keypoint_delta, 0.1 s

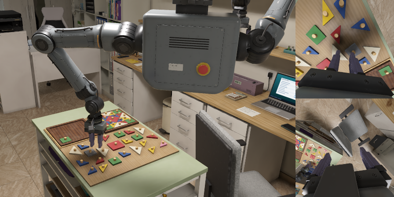R 459 335 1579, 0 100 0, 99 0 -17, 94. L -233 797 1308, -1 100 0, -97 -1 24, 30. Base. Camera 866, 1 39 92, 100 -2 0

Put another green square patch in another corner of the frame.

R500500500 L543500473501500501501500500 B500500500
